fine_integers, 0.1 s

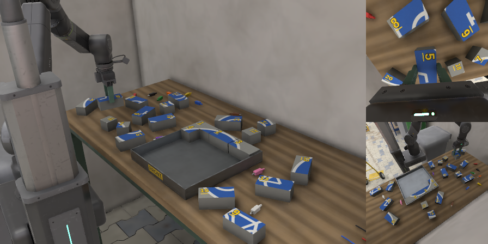R 412 -382 939, 0 0 -100, -99 13 0, 48. Camera -1097 134 1555, 79 -44 -43, -52 -85 -7
41206,-38178,93911,20698,-23616,-29,4811

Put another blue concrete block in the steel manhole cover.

38589,-38961,95386,21951,-22449,-85,3809
